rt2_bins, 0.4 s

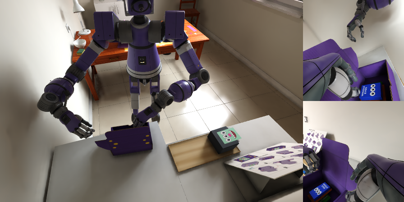R 512 -245 1016, -12 52 -85, 83 52 20, 30, tips 15 24 124, 21 69 125, 4 69 125, -13 70 121. L 456 -12 944, 20 -32 -93, -56 74 -37, 14, tips 15 -32 125, 21 -61 125, 4 -61 125, -13 -62 122. Base. Camera 893 65 1644, -67 -1 -75, 0 100 -1

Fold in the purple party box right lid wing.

0 158 120 139 155 171 63 174 128 128 128 128 128 128 128 128 128 128 128 128 146 95 93 111 107 122 219 128 128 128 128 128 128 128 128 128 128 128 128 128 128 128
